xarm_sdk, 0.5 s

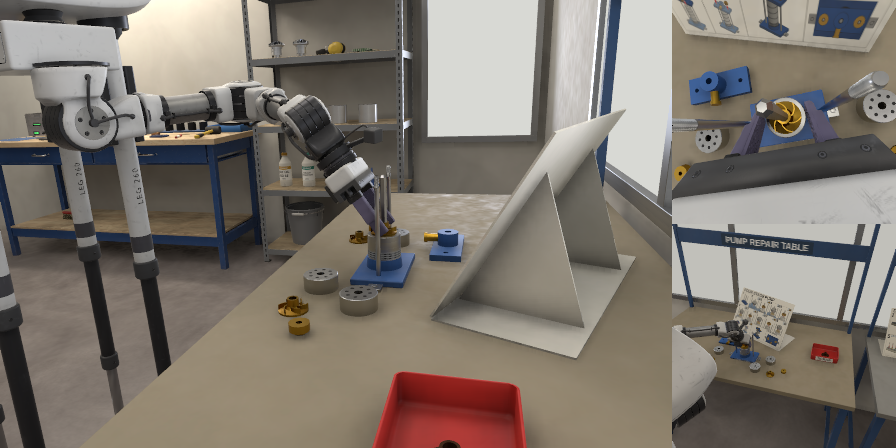R 755 241 89, 54 20 -82, 35 -94 1, 56. Base. Camera 1200 -474 322, -59 76 -26, 80 60 -5
arm.set_servo_cartesian([754.7, 240.6, 89.2, 179.5, -35.3, 20.9])
arm.set_gripper_position(433)
base.move(0.0, 0.0, 0.0)

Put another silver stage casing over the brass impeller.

arm.set_servo_cartesian([715.5, 210.0, 95.1, 179.5, -35.2, 21.0])
arm.set_gripper_position(556)
base.move(-0.1, 0.1, 0.0)
